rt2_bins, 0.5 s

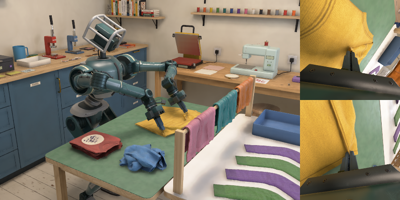R 562 -135 814, 59 -10 -80, 79 -16 59, 2. L 552 166 822, 56 15 -81, 78 25 58, 2. Base. Camera 1361 -1491 1534, -51 79 -33, 84 55 0

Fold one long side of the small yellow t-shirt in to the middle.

0 128 128 128 128 128 128 254 123 129 119 129 121 128 251 128 128 128
